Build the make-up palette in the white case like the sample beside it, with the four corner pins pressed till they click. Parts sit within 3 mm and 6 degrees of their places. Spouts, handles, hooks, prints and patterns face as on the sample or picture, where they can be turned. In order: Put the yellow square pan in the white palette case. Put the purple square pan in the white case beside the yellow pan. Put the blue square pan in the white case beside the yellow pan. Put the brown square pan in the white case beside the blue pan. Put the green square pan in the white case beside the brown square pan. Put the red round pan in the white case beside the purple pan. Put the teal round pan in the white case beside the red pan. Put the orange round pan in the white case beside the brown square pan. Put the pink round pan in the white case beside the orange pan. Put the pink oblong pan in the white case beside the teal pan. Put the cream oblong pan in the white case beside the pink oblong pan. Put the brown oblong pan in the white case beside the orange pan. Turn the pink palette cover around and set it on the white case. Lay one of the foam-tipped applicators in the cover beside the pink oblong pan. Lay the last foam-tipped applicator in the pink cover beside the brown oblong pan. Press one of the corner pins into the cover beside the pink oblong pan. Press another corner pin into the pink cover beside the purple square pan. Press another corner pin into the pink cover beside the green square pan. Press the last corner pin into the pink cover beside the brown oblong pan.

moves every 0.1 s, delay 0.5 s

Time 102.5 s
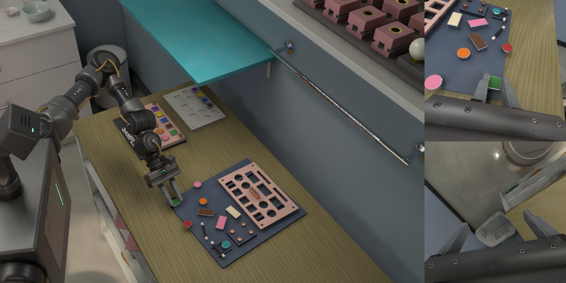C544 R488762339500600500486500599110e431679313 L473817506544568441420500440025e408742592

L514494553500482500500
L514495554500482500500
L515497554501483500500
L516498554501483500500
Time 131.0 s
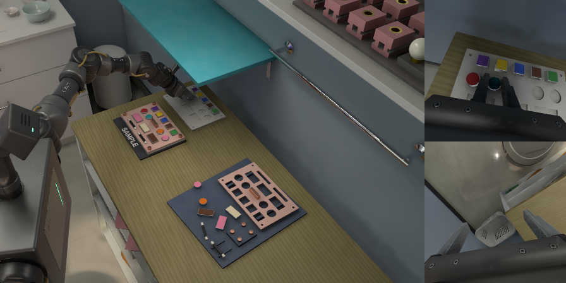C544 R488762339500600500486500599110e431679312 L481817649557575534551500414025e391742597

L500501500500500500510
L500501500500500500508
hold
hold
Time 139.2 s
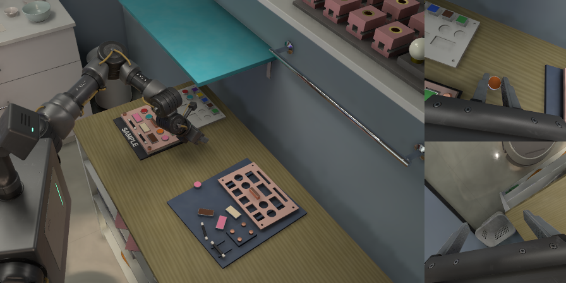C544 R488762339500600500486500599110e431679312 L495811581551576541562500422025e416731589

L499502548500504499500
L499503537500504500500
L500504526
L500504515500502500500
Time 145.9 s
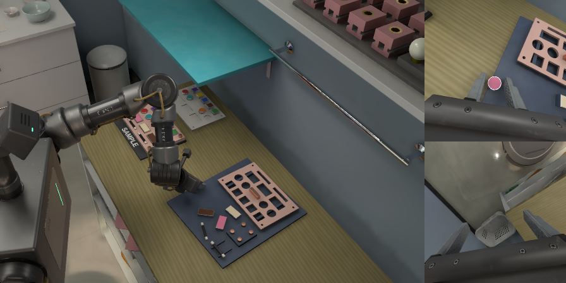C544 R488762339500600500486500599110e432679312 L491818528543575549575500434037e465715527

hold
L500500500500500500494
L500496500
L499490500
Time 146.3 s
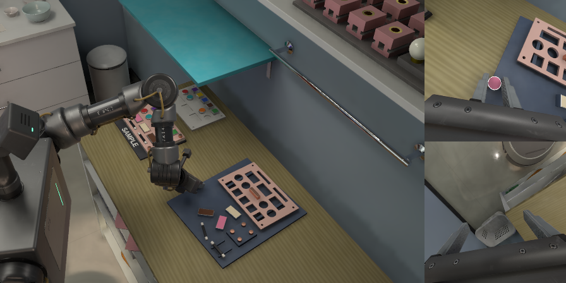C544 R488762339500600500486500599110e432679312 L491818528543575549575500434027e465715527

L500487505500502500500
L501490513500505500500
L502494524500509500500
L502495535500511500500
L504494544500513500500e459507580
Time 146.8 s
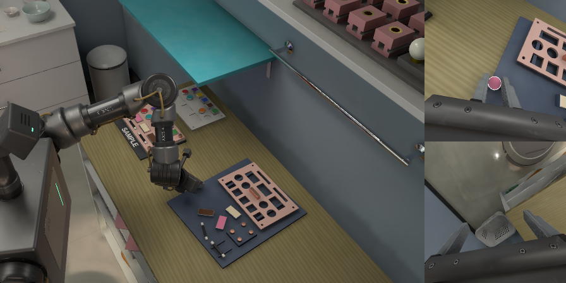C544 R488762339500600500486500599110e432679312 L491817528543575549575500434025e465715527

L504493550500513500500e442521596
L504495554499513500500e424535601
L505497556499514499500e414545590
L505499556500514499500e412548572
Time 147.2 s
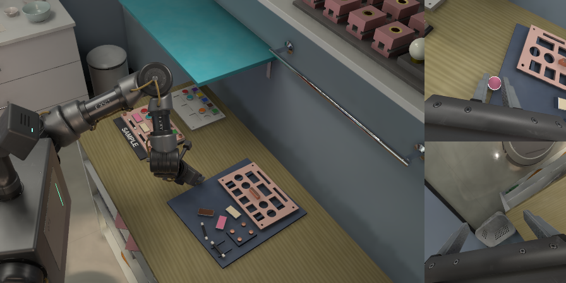C544 R488762339500600500486500599110e432679312 L491814534547575546569500428025e461712535

L505499556500513499500
L505499555500513499500
L505499554500514499500
L505499555500514499500
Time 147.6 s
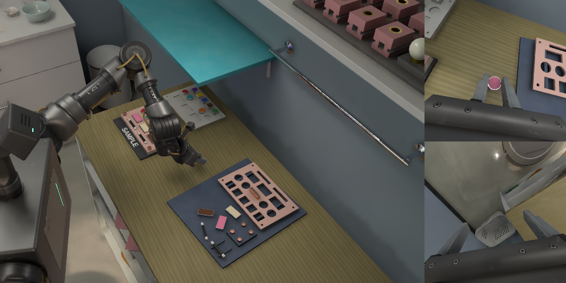C544 R488762339500600500486500599110e431679312 L494811554554576536556500417025e441718569

L506500555500514499500
L506500554500514499500
L506501554500514500500
L505501551500514500500e498499500
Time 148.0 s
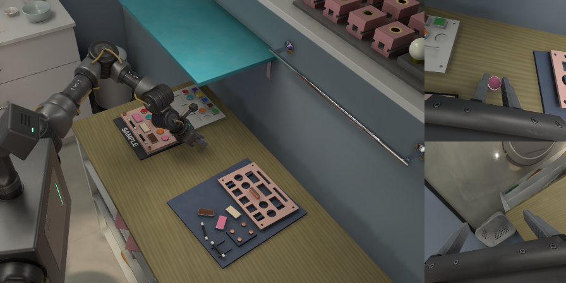C544 R488762339500600500486500599110e431679312 L496811576560576527541500409025e410733591

L504501545500513500500e506499499
L503502535501512499500
L502505525500510500500
L502504515500507500500
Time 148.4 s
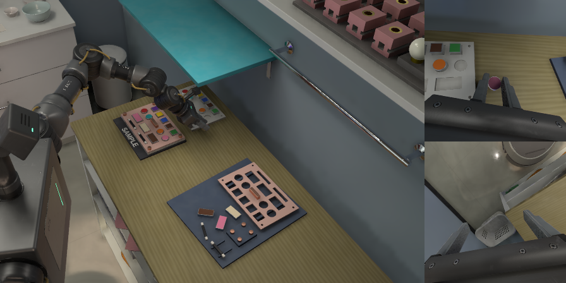C544 R488762339500600500486500599110e431679312 L498811598564575515523500403025e395738596

hold
L500500501501500500500
hold
hold
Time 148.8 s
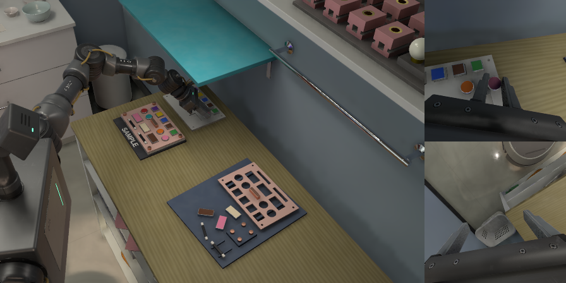C544 R488762339500600500486500599110e431679312 L499812615566575503505500400025e396738596

L500504500
L500507500
L500509500
L500508500
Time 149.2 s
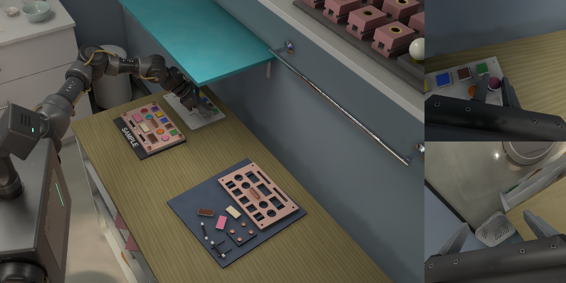C544 R488762339500600500486500599110e431679312 L500813617566575501501500400025e398739595

L500508500
L500507500
hold
hold
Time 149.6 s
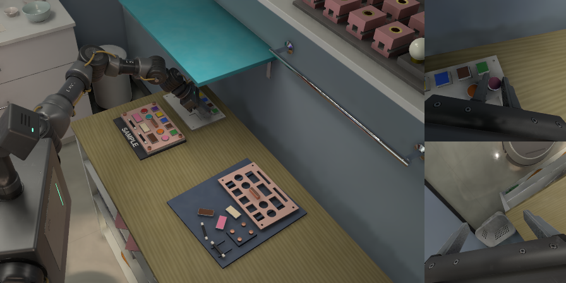C544 R488762339500600500486500599110e431679312 L500815618566575501501500400025e399739595

L500500500
hold
hold
L500500500499500500510
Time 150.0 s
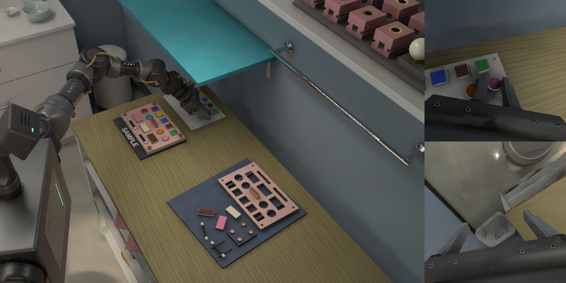C544 R488762339500600500486500599110e431679312 L500818618566575501501500400025e399741595

L500500500499500500508
L500500500500500500500
hold
L500496500
L500490500
L500486495500501500500
L501487486
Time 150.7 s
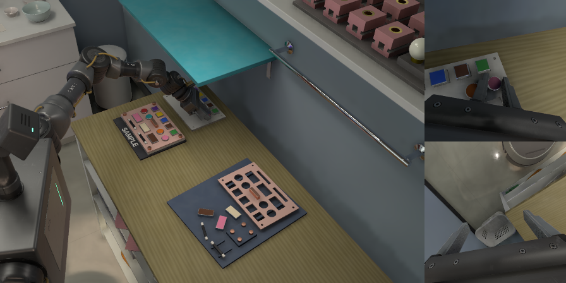C544 R488762339500600500486500599110e431679312 L500818618566575501501499400033e400741595

L502491474500502501529
L504494463500503501500
L505495453500504501500
L505495445500504501500
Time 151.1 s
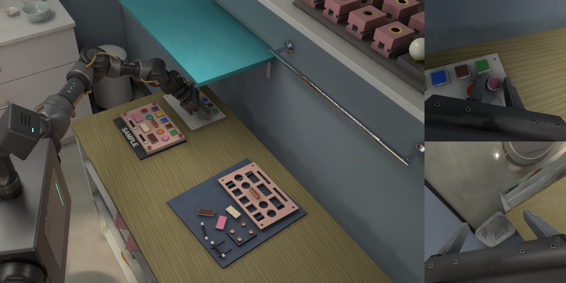C544 R488762339500600500486500599110e431679312 L500816618566575501501500400033e399740595

L505495441500504501500
L506495440500504502500
L506497441500504502500e515493496
L506498441500504501500e518493495
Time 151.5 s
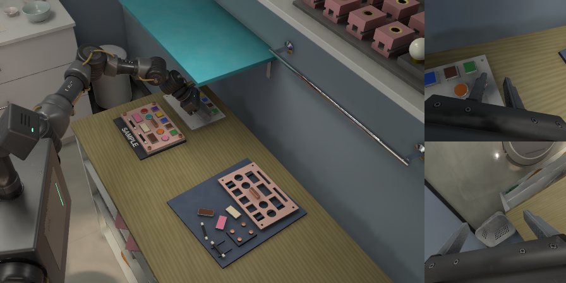C544 R488762339500600500486500599110e431679312 L501812609565576499499500400041e397738595

L505500441500504501500e523493493
L506500441499504501500
L506500441499503501500
L506500441500503502500
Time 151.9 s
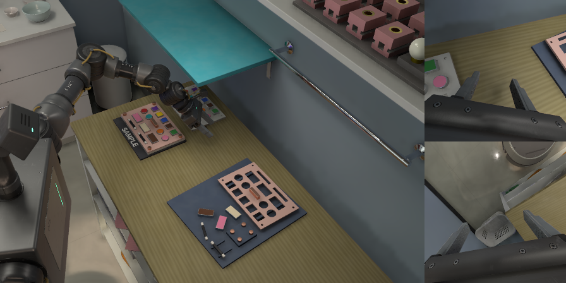C544 R488762339500600500486500599110e431679312 L503810586564577496494500400062e399737595

L505500441500504502500
L505500442500504501500e537490481
L505500441500504501500
L506499442500503501500
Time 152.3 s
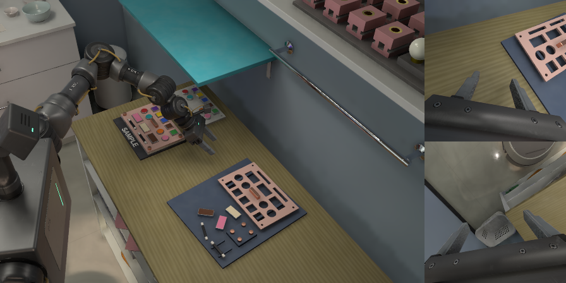C544 R488762339500600500486500599110e431679312 L505810563563578493489500401062e408735592

L506500441500504501500
L506500441500504501500
L505502441500504501500e543492461
L506502442501503501500e542492457
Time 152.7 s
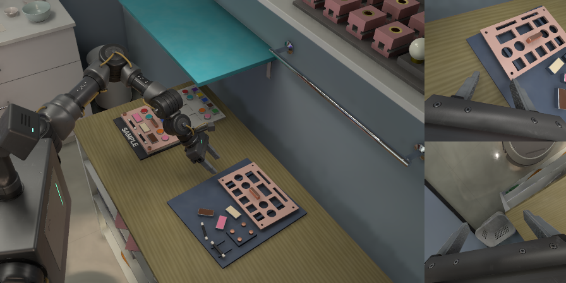C544 R488762339500600500486500599110e431679312 L507810539561579490484500401062e422732586

L505503444501503501500e538495457
L504503452500504502500
L503503461
L503502473500503501500
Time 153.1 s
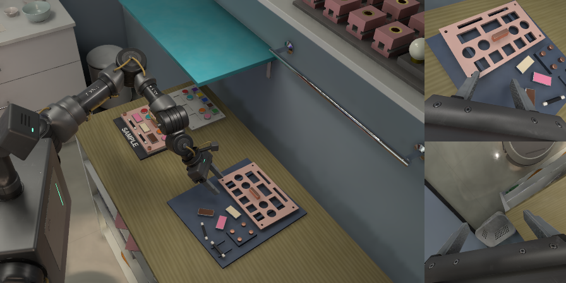C544 R488762339500600500486500599110e431679312 L509810516559580487479500402062e438730574

L502501484
L501500493
hold
hold
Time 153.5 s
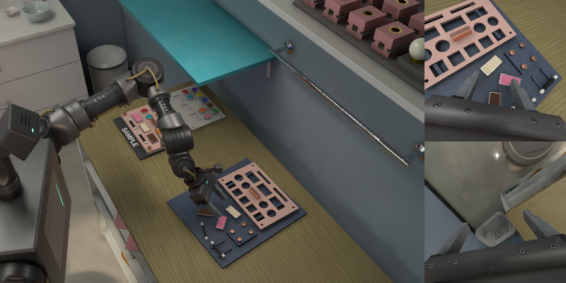C544 R488762339500600500486500599110e431679312 L510811496557581486475500403062e453728558

hold
hold
L500504499
L500509499500501500500
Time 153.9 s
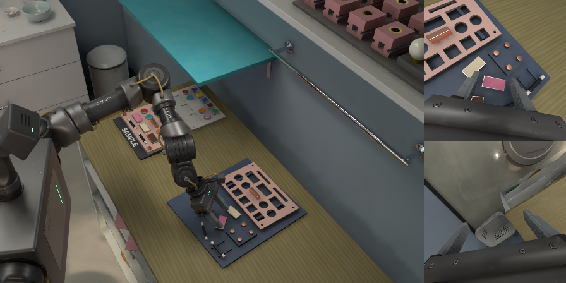C544 R488762339500600500486500599110e431679312 L511812486556581484472500404062e457728552

L500513499
L500513500
L499511500
L499507500
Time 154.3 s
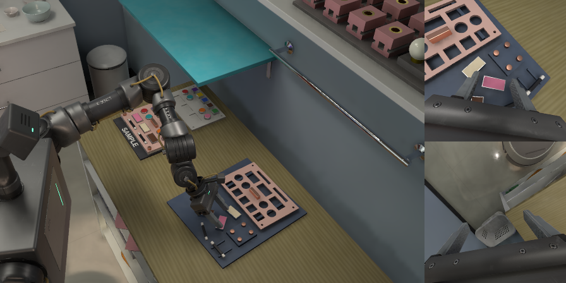C544 R488762339500600500486500599110e431679312 L511812486556581484472500404062e457728552

L500503500
hold
hold
L500500500500500500494
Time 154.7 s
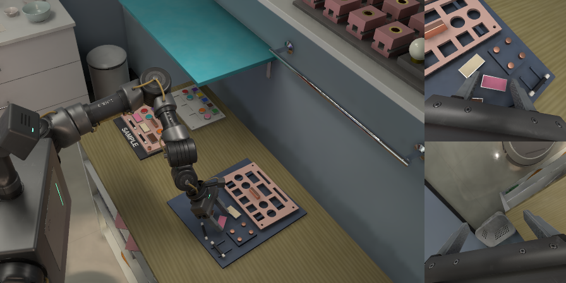C544 R488762339500600500486500599110e431679312 L511816486555581483471500404062e458731552

hold
hold
L500500500500500500494
hold
L499500500500500500494
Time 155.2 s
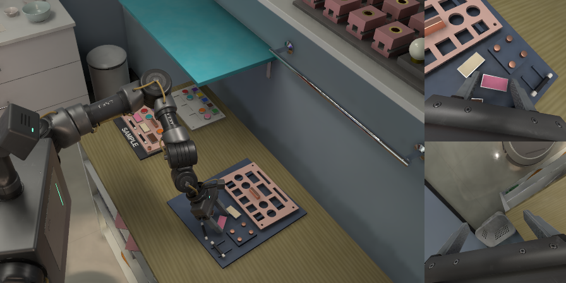C544 R488762339500600500486500599110e431679312 L511818486556581483471500404062e458733552

hold
L500500500500500500494
L500499500
L500492500
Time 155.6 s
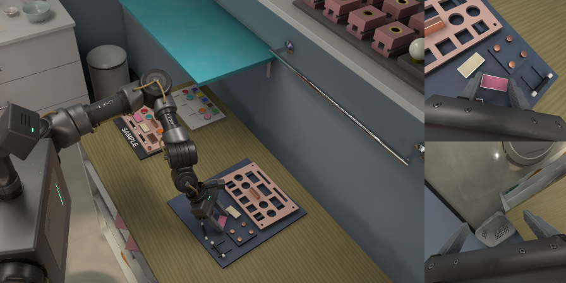C544 R488762339500600500486500599110e431679312 L511818486556581483471500404052e458733552

L500485501
L498484509500498500500e496484503
L495487518500495500500e492486509
L491492531500493500500
L489496541500493500500
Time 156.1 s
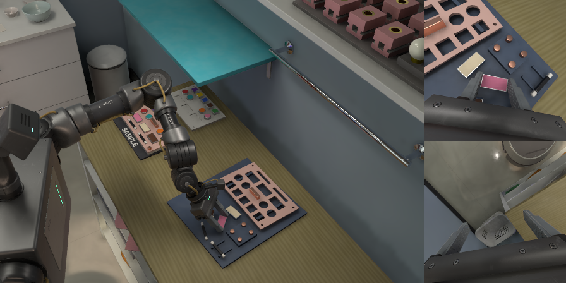C544 R488762339500600500486500599110e431679312 L511818486556581483471500404051e458733552

L487498551500493500500
L486498555500492500500
L484498557500492500500e463501538
L485498557500492500500e460499536
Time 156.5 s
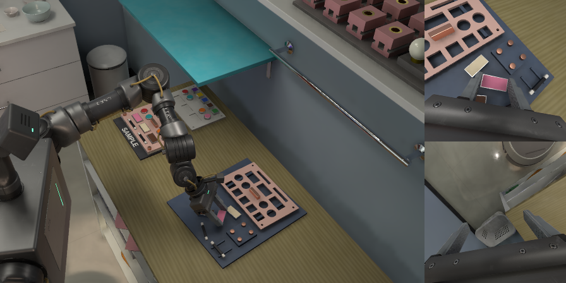C544 R488762339500600500486500599110e431679312 L511813489556581485474500403051e456728553

L484498557500492500500
L485498558500492500500
L484499558500492500500
L485499557500492500500
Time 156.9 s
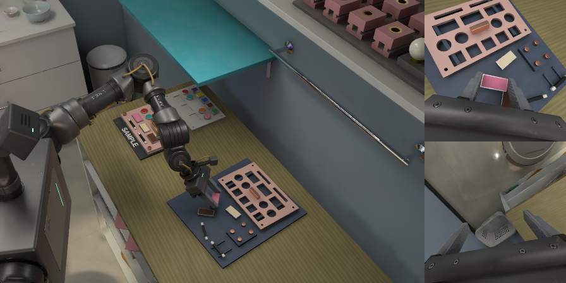C544 R488762339500600500486500599110e431679312 L506812508557581490484500401051e445728567

L485498556500492500500e458505521
L485498556501492500500e458504518
L485498557501492500500e457506516
L485498557500492501500e460507513
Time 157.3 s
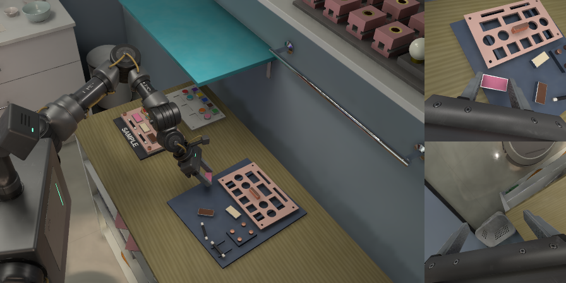C544 R488762339500600500486500599110e432679312 L500811530558581497495500400051e429729581

L485498557500492501500e460509511
L484498557500492500500e463509509
L484499558500492500500e467509507
L485499557500492500500e470506504
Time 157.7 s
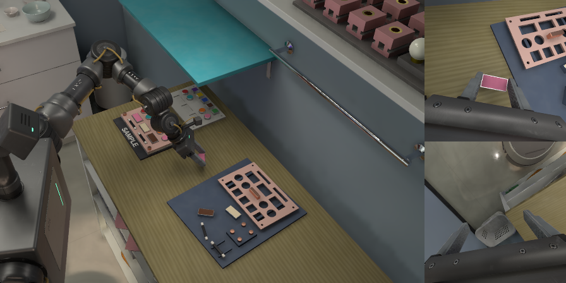C544 R488762339500600500486500599110e432679312 L494810553558581503506500400051e411731591

L485500557501492500500
L485501557501492500500
L485503557500492500500
L485503557500492500500
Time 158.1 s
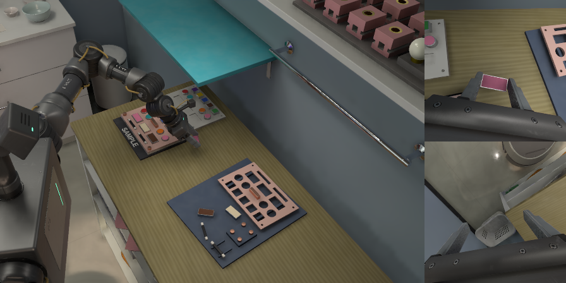C544 R488762339500600500486500599110e432679312 L488809576557582509516500401051e395735596

L485503557501492500500
L485502557501492500500
L485502556500492500500
L485502556500492500500
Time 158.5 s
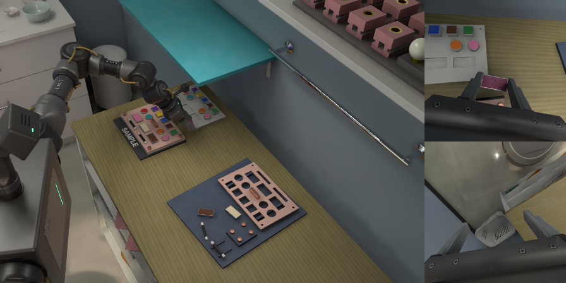C544 R488762339500600500486500599110e431679312 L482809599556582515527500404051e384738597

L487502551501492500500
L489503543501492500500
L492503531501493500500
L494504521500494500500
